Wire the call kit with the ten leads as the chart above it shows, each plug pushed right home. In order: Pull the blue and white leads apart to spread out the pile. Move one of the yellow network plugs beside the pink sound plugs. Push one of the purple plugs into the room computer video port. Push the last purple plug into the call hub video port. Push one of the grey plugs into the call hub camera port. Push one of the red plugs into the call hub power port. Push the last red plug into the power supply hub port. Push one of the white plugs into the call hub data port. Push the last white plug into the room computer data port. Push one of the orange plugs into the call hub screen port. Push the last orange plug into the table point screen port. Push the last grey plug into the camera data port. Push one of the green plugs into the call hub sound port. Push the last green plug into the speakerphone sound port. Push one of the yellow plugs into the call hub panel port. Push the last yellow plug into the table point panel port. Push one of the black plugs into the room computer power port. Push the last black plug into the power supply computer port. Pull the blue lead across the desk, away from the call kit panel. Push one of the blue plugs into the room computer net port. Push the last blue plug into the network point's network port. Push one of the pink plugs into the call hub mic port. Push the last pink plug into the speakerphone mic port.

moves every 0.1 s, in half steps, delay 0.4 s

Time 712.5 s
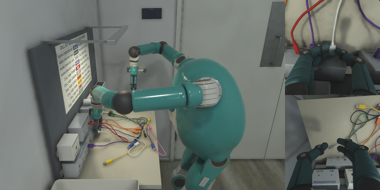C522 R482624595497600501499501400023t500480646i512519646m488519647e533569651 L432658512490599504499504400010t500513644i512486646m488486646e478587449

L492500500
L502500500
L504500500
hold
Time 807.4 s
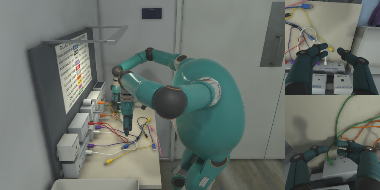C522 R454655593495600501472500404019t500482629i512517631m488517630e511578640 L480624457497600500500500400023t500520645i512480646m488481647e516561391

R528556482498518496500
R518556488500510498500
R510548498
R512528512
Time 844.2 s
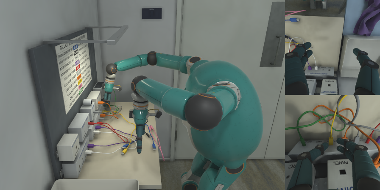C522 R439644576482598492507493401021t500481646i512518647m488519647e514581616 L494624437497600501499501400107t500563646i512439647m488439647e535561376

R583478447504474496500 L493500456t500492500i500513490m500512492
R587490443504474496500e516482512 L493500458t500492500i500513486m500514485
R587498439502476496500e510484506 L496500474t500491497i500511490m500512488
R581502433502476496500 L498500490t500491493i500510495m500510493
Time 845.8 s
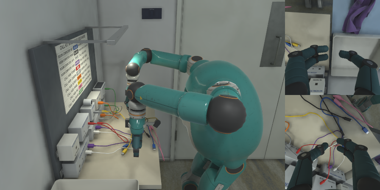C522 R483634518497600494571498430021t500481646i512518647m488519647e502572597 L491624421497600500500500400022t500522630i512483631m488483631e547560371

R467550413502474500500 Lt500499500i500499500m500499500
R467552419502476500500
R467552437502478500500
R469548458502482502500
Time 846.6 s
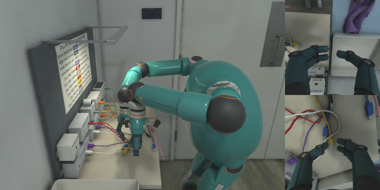C522 R476653482500600498591499460021t500481646i512518647m488519647e494584556 L491624420497600500500500400017t500518629i512484630m488483630e547560371

R500500500
hold
hold
R502522500
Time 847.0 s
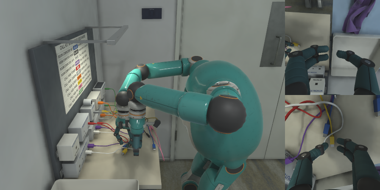C522 R474656480499600498592500462021t500481646i512518647m488519647e495586552 L491624421497600500500500400017t500518629i512483630m488483630e547560371

R502546500500502500500
R500552500
R498540500
R500524500
hold
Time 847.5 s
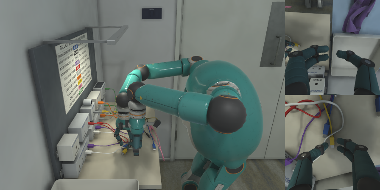C522 R474659480499600498592500461021t500481646i512518647m488519647e495587552 L491624421497600500500500400017t500518629i512483630m488483630e548560371

Rt500499500
hold
hold
hold
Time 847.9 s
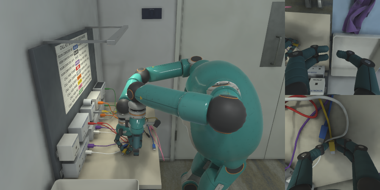C522 R474665480499600498592501461021t500481646i512518647m488519647e495592551 L491624421497600500500500400017t500518629i512483630m488483630e548560371

Rt500504501i500494500m500494500
hold
Rt500504500m500494499
Rt500499500i500494500m500493500
Ri500494500
Rt500507498i500495498m500495498
Rt500522491i500485493m500486493
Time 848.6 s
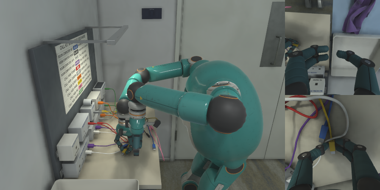C522 R474665481498600499592501461016t500482646i512515647m488515647e495592551 L491624421497600500500500400017t500518629i512483630m488483630e547560371

Rt500534482i500477487m500477487
Rt500537478i500474485m500474485
hold
hold
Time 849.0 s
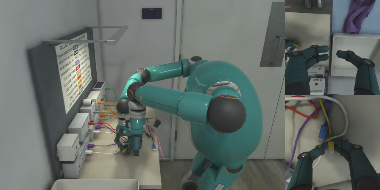C522 R474665480498600499592501461012t500481646i512510647m488510647e495592551 L491624421497600500500500400017t500518629i512483630m488483630e547560371

hold
R506504498t500534479
R516494498
R530484498500496498500
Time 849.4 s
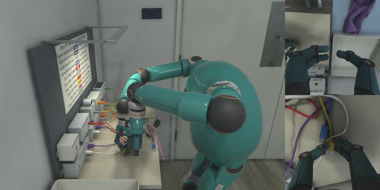C522 R474666480498600499592501461008t500485645i512510646m488510646e495592551 L491624421497600500500500400017t500518629i512483630m488483630e547560371

R544480497498494498500e496482510
R556484495498492498500
R562488497500492500500
R562488501500492500500
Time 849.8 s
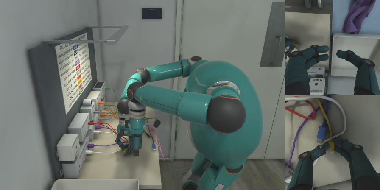C522 R476665480499600498592501461008t500485645i512510646m488510646e495592552 L491624421497600500500500400017t500518629i512483630m488483630e547560371

R560484505500492500500
R556478509500492498500
R542468517502492498500
R526456526502492500500
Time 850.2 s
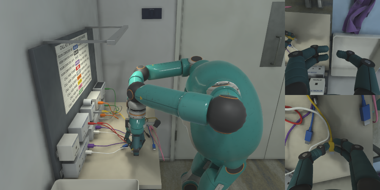C522 R488661479499600498594500467008t500485645i512510646m488510646e495589554 L491624421497600500500500400017t500518629i512483630m488483630e548560371

R514452530500492500500
R508456530500492498500e498468530
R502472518
hold
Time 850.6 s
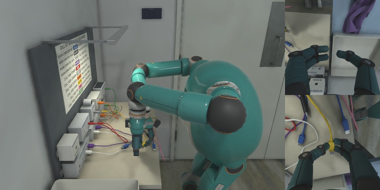C522 R498656482499600498596500472008t500485645i512510646m488510646e494586556 L491624421497600500500500400017t500518629i512483630m488483630e548560371

hold
hold
hold
R480482516500512500500
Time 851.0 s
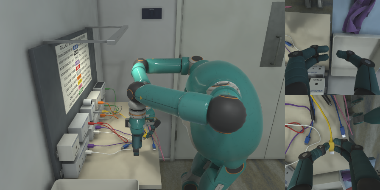C522 R500648487500600498597500477008t500485645i512510646m488510646e494580562 L491624421497600500500500400017t500518629i512483630m488483630e548560371

R459462533498526500500
R443450543498534500500
R439448547500538500500
R441450551500538500500
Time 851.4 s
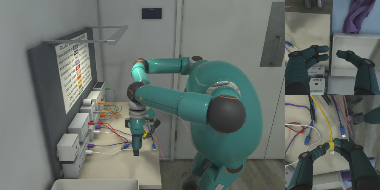C522 R500648487500600498597500476008t500485645i512510646m488510646e494580562 L491624421497600500500500400017t500518629i512483630m488483630e548560371

R443452557498538500500
R449458567498540500500
R453464575500540502500e519474562
R459470581500538500500e521476562
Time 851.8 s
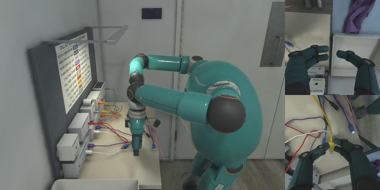C522 R487637497499600497587500452008t500485645i512510646m488510646e495575571 L491624421497600500500500400017t500518629i512483630m488483630e548560371

R461472581500538500500
R463478585500538500500
R463480587500538502500
R467488589500538502500
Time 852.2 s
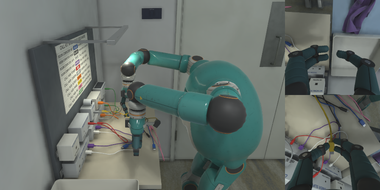C522 R477628512497600496570499428008t500485645i512510646m488510646e498570584 L491624421497600500500500400017t500518629i512483630m488483630e548560371

R469494588500540502500
R471498590500540502500e535492555
R471500590500538502500e535492549
R469502588500538500500e533498543
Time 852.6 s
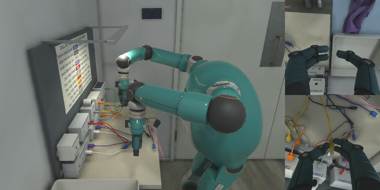C522 R469624530496600497547499412008t500485645i512510646m488510646e503567597 L491624421497600500500500400017t500518629i512483630m488483630e548560371

R465506587500536500500e529502536
R457516581500528502500
R445522573500516502500
R435530557
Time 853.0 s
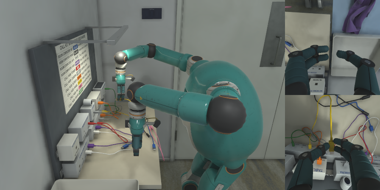C522 R463623549494600498519499402008t500485645i512510646m488510646e510566609 L491624421497600500500500400017t500518629i512483630m488483630e548561371

R431532543500502500500
R436530523
R448524507
R470514500
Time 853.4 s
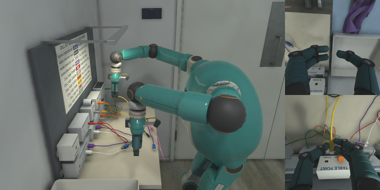C522 R452627566493600499502499400008t500485645i512510646m488510646e514568614 L491624421497600500500500400017t500518629i512483630m488483630e547560371

hold
hold
hold
hold
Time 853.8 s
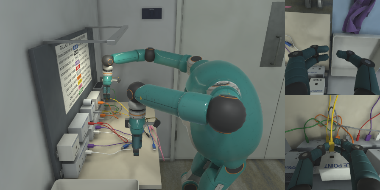C522 R440633570494600498501499400008t500485645i512510646m488510646e509573609 L491624421497600500500500400017t500518629i512483630m488483630e547560371

R492500500500500498500
R484500500500498496500
R484500500500498496500
R488500500
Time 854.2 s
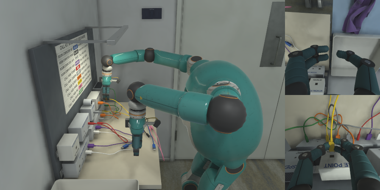C522 R440633571493600499501499400008t500485645i512510646m488510646e509573608 L491624421497600500500500400017t500518629i512483630m488483630e548560371

R490498500
R490498500
hold
hold
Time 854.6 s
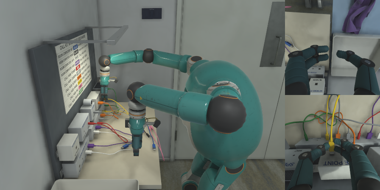C522 R437633571495600499502499400008t500485645i512510646m488510646e507574605 L491624420497600500500500400017t500518629i512483630m488483630e548560371

hold
R490498500
R484498500
R482498498
R480498500
